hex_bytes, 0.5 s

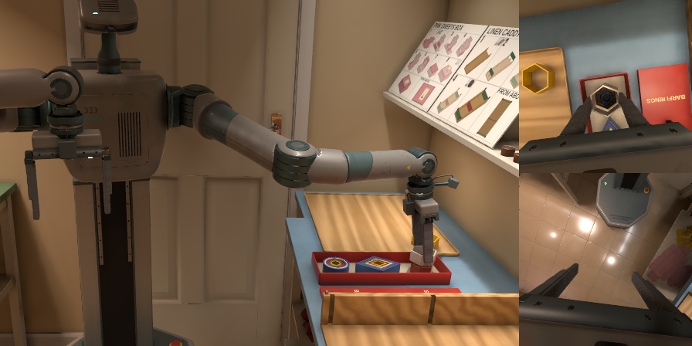R -375 420 1045, 0 100 0, 95 0 32, 128. L 472 627 1337, 17 99 2, 7 0 -100, 62. Base. Camera 694, 1 30 95, 100 -4 0

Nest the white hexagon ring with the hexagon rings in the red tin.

8008008008008008000007C480A971800800800939800800800
